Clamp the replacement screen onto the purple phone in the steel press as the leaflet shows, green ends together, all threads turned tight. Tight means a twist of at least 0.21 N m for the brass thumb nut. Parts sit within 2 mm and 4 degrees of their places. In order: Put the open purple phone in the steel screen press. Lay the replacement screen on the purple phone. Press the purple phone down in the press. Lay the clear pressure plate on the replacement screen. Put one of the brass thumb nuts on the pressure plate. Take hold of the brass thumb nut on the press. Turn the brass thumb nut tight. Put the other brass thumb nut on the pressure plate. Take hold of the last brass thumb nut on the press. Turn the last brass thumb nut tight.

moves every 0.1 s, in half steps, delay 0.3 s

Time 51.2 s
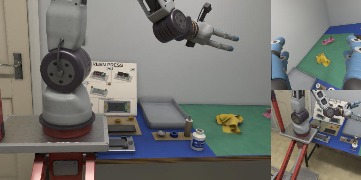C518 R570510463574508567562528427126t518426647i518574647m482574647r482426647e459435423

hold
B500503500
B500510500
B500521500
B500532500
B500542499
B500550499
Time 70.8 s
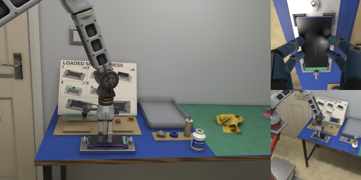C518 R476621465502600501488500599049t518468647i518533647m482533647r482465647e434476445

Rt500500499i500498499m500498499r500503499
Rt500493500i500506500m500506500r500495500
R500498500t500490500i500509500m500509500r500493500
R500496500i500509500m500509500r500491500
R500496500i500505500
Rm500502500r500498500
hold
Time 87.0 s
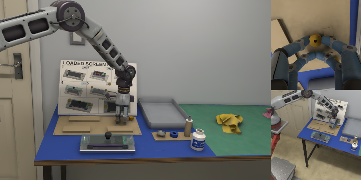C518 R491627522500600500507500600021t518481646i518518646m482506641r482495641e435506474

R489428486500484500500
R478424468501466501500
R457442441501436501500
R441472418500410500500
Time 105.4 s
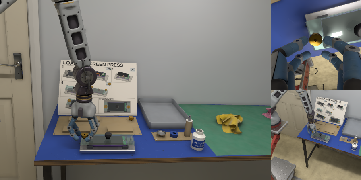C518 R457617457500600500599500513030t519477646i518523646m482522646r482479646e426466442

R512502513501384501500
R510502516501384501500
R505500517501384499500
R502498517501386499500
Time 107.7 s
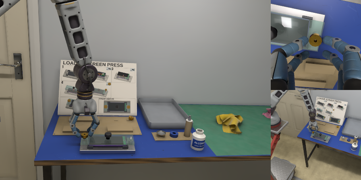C518 R455617466499600500405499467030t519477646i518523646m482523647r482477647e424467448

R501500501500504500500t500503500i500497500m500496500r500504500
R503500503500512500500t500505500i500496500m500495500r500505500
R506500503500528500500i500496500m500495500r500505500
R507500502500548500500t500505500i500496500m500495500r500505500
R513500499500580500500t500503499i500496499m500495498r500505498
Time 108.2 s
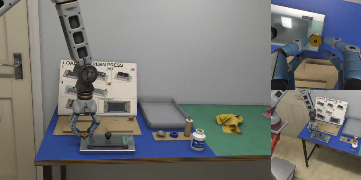C518 R455618466499600500405499470027t519479646i518522646m482521647r482478647e424467448

R517500498500608500500t500510496i500486495m500486494r500514494
R517500495499620499500t500516493i500477490m500479490r500521490
R516500490499622499500t500518492i500474488m500480490r500520490
R513500488500622500500t500519492i500474488m500485493r500515493
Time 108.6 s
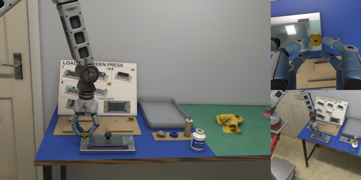C518 R456617467500600500400500504023t519481647i518520647m482516647r482484646e425468448

R510500485500622500500i500474489
R506500483499622501500
R502500482499624501500
R499500482500624500500t500518493i500476490m500487494r500513494
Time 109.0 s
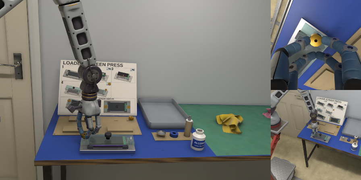C518 R460618464500600500449500586020t519482646i518518646m482505642r482494642e427469446

R495500483500622500500
R490500484500622500500t500517493i500477490m500488494r500512494
R488500487500622500500i500478491m500489495r500511495
R485500490500624500500t500516494i500479492m500490496r500510496
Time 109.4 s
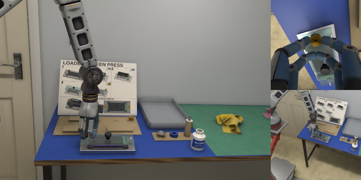C518 R460618460500600500535500594020t519482646i518518646m482505642r482494642e427468443

R483500494499624501500i500480492m500491496r500509496
R482500498499622501500t500515494
R482500501500622500500t500514494i500481493m500492496r500508496
R483500505499624499500t500513495i500483494m500493497r500507497
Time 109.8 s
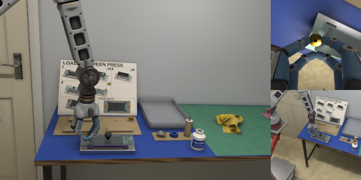C518 R458618458500600501595500531020t518482646i518518646m482505643r482494643e427467442

R484500510499624501500m500494497r500506497
R486500514499622501500i499484494
R490500515500622500500t500512495i499484494m500495497r500505497
R494500517499622499500i499484494
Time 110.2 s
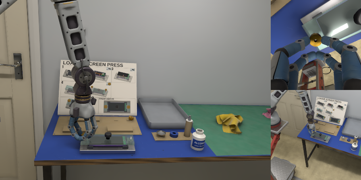C518 R454618458500600500584500445021t518482646i518518646m482506643r482494643e425466444

R498500518500624500500i499484494
R502500520500624500500t501514495i499482494m500493497r500507497
R505500517500620500500t501515494i499480492m500491496r500509496
R508500514499606501500i499479491m500490495r500510495
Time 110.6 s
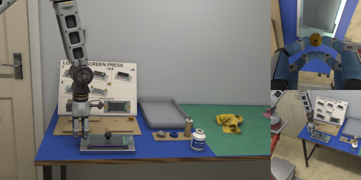C518 R452618461500600500521500402021t518482646i518518646m482506643r482494643e424466446

R508500511499586501500i499479492m500491496r500509496
R506500506500550500500i499480492
R501500501500518500500
Rt500514495i499481493m500492497r500508497
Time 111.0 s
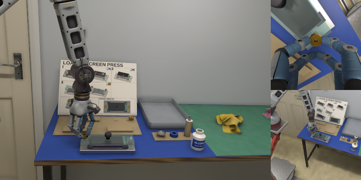C518 R453618465499600500434500425020t519482646i518519646m482505643r482494642e424467448

hold
R500500500500498500500t500510497i499486495m500495498r500506498
R499500499500486500500t500503499i500495499m500498499r500502499
R496500496500470500500t500500499i500501500m500500499r500500499
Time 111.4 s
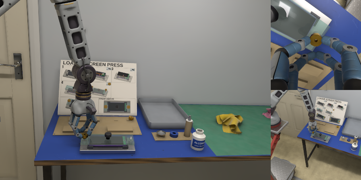C518 R453618466499600500424500435021t519482646i518519646m482506643r482494643e424467448

R493500490501436499500t500499500m500501500r500499500
R492500486501404499500i500501500
R492500483500388500500t500499500m500501500r500499500
R496500482500384500500t500498500i500502500m500503500r500497500
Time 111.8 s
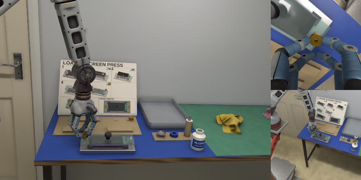C518 R453618465500600500435500424023t519481647i518520647m482507643r482493643e424467448

R500500480500384500500t500496499i500504499m500508501r500491501
R506500483500384500500i500503499m500512502r500489502
R509500486500384500500i500501500m500511503r500489503
R512500486501384501500t499501500m500508502
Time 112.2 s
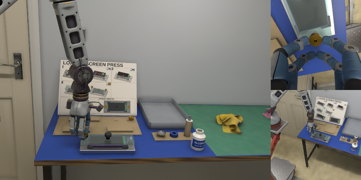C518 R452618461500600500511500401027t519478647i518522647m482509643r482491643e424466446

R514500489501384501500m500505501r500495501
R517500492501384499500m500503501r500497501
R516500496501384499500
R516500499500386500500
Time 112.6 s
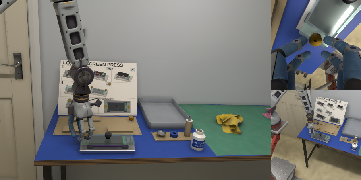C518 R454618458499600500582501442032t519476646i518524646m482520646r482479646e426466443

R517500503500386500500
R517500506500384500500
R515502510500384500500
R512502513500384500500
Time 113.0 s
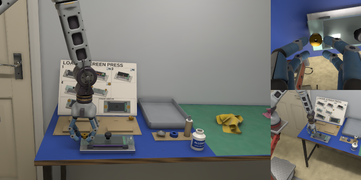C518 R457618458500600500597500522031t518477646i518523647m482523647r482477647e427467443

R511500514500384500500
R507500516500384500500
R501500518501386501500
R498500518501386501500
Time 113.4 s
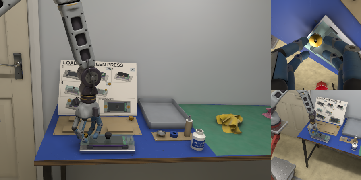C518 R460618460500600500548500588031t518477646i518523647m482523647r482477647e427468444

R497498517501384499500
R493500515501384499500
R488500514500384500500
R486500511500384500500
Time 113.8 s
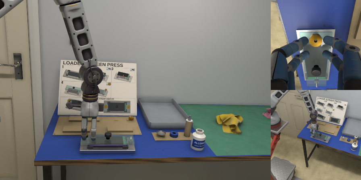C518 R460618463499600500477500597031t518477646i518523647m482523647r482477647e427469445

R483500508500386500500
R482500504500388500500
R484500501501398501500
R487500498501416501500
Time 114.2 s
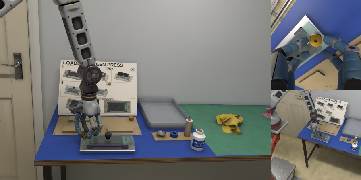C518 R458618466500600500407500537031t518477646i518523647m482523647r482477647e425468448

R493500498500450500500
hold
hold
hold
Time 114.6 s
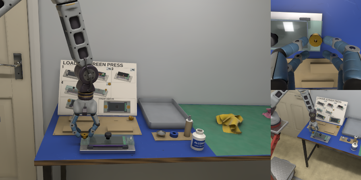C518 R455618466499600500404500471031t518477646i518523647m482523647r482477647e424468448

R500500500500504500500t500503500i500497500m500496500r500504500
R503500500500512500500t500504500i500495500m500495500r500505500
R504500502500528500500t500504500m500495500r500505500
R507500502500550500500t500504500i500495500m500495500r500505500
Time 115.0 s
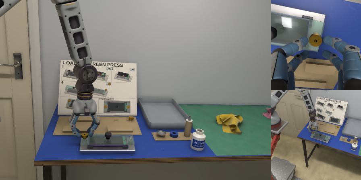C518 R455618466500600500405500468030t518477646i518523647m482523647r482477647e424468448

R511500500500580500500t500503499i500495498m500495498r500505498
R517502498500606500500t500510496i500486494m500486494r500514494
R517502495500620500500t501516493i500477490m500478490r500522490
R516500490500622500500t501517493i500475489m500480490r500520490
